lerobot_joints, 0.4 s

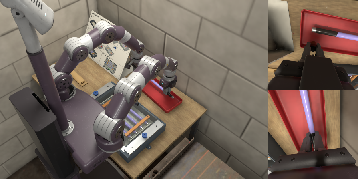R joints -12 58 18 56 0 48 106, 571 -76 49, 0 0 -100, 100 -7 0, 15. L joints -6 47 22 72 0 39 2, 536 141 63, 0 0 -100, -7 -100 0, 20. Torso joints 771. Base. Camera -268 -698 1241, 45 48 -75, 73 -68 -1
{"right_j1.pos": -12.4, "right_j2.pos": 57.7, "right_j3.pos": 18.0, "right_j4.pos": 56.2, "right_j5.pos": 0.3, "right_j6.pos": 48.1, "right_j7.pos": 106.0, "right_grip.pos": 16, "left_j1.pos": -5.9, "left_j2.pos": 46.7, "left_j3.pos": 21.7, "left_j4.pos": 72.0, "left_j5.pos": -0.3, "left_j6.pos": 39.4, "left_j7.pos": 2.1, "left_grip.pos": 21, "t1.pos": 771.3, "forward.pos": 0.0, "left.pos": 0.0, "turn_left.pos": 0.0}

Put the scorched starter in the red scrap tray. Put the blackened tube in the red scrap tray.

{"right_j1.pos": -12.4, "right_j2.pos": 61.8, "right_j3.pos": 18.3, "right_j4.pos": 54.1, "right_j5.pos": 0.4, "right_j6.pos": 45.9, "right_j7.pos": 105.9, "right_grip.pos": 10, "left_j1.pos": -5.9, "left_j2.pos": 50.7, "left_j3.pos": 22.4, "left_j4.pos": 69.9, "left_j5.pos": -0.3, "left_j6.pos": 36.8, "left_j7.pos": 2.6, "left_grip.pos": 10, "t1.pos": 771.4, "forward.pos": 0.2, "left.pos": 0.0, "turn_left.pos": 0.0}
